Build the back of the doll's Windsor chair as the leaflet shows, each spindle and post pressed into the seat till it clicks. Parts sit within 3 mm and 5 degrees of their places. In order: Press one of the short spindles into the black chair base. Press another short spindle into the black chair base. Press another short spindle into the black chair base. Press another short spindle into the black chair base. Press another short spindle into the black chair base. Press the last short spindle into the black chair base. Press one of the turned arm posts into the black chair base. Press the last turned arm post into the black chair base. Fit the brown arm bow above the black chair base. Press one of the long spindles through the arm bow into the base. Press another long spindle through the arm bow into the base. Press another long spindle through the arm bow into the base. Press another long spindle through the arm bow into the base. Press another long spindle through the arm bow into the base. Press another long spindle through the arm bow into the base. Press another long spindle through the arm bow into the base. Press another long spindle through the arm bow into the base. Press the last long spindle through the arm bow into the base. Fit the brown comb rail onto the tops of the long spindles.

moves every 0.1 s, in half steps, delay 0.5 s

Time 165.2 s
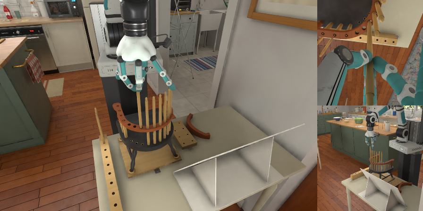C535 R483564367497600498460497408003t500492645i600467640m506507646r494509646l408470644e453465459

R495524503
R496534501
R498544501
R498552501
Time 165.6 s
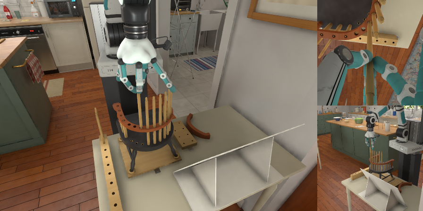C535 R483566367497600498460497408003t500492645i600467640m506507646r494509646l408470644e453466457

R498552501
R498546501
R497536503
R497528503
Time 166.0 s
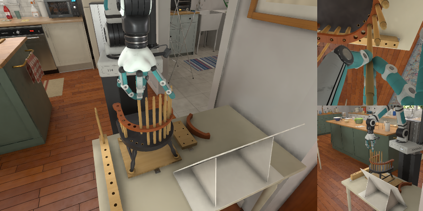C535 R483574367497600498460497408003t500492645i600467640m505508646r494509646l408470644e454467455

R498524501
R498522501
R498518501
R497516503
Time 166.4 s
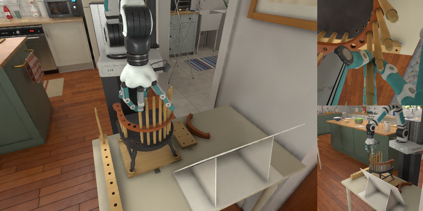C535 R483585367497600498460497408003t500492645i600467640m505508646r494509646l408470644e456468450

R497518503
Rt500525480m486481483r515480482
R497504503
R497492503
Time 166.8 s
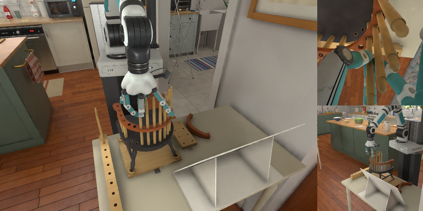C535 R483589367497600497460497408003t500492645i600467640m505508645r494508646l408470644e457469448

R498490501
hold
hold
R496494501t500514491m493490492r509489492
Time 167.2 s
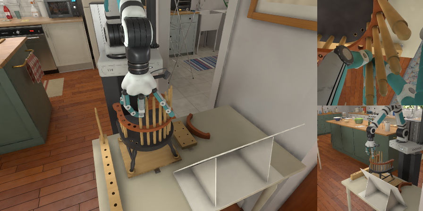C535 R483589367497600497460497408003t500491645i600467640m505507645r493508646l408470644e457469448

R498498501t500499500m500499500r500499500
R498498501m500501500r500501500
Rm500501500r500501500
Rt500501499m500501499r500501499
Rt500500499m500501499
Rt500497499m502503499r498503499
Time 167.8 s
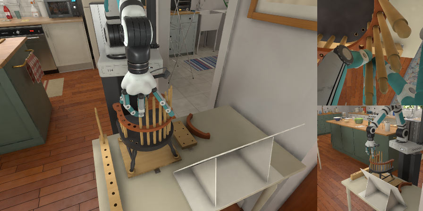C535 R483589367497600498460497408006t500489646i600467640m506508646r492509647l408470644e456469448

Rt500496499m503504500r497504500
Rm502503500r498503500
R497494503t500498501i505498496m502502501l491497495
R497478503503500497500t500498501i507498495m501502501l488496492
R498456501504500495500i507498495l489497493
R498428499t500499501i507498495r500501501l489497491
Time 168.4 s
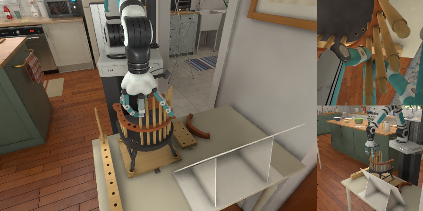C535 R483589367497600498460497408012t500486645i600467640m508511645r490512646l408470644e457469448

R496406501501502498500m501501501l489497491
R492398506501510498500i505499496
R485400508500520500500r501500500l494498494
R464426517502528501500i504499496l497499497
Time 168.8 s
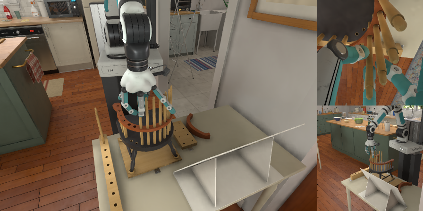C535 R483584367499600499460499408017t500483646i606466636m509513646r489513646l399467639e455468450

R440460527502532501500l498499498
R423500536500532500500l497499497
R414530540500528500500
R414542540500524500500
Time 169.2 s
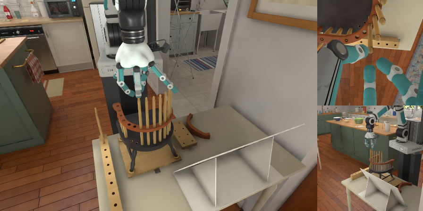C535 R482563368500600499453499412019t500483647i610464632m510514646r489514647l389464631e452465459

R414544540502524501500
R413546542502524501500
R416548540499524502500
R424556534499526502500
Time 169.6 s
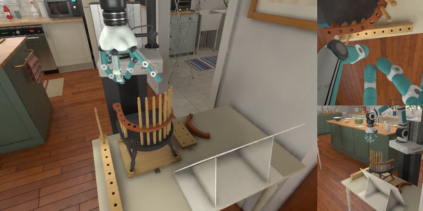C535 R466561375500600499434500425019t500483647i613464629m510514647r490514647l388464630e448463469

R433570531500526500500
R452582524500526500500
R469584514499526502500
R481576507499522502500
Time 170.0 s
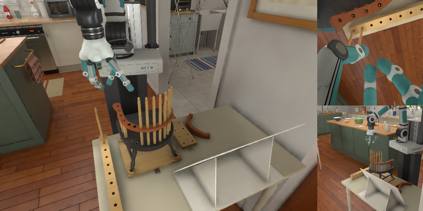C535 R448572383501600500421500439019t500483647i613464629m510514647r490514647l389464631e446463474

R490562505499516502500
R495544503499510502500
R497530503500508500500
R499514502
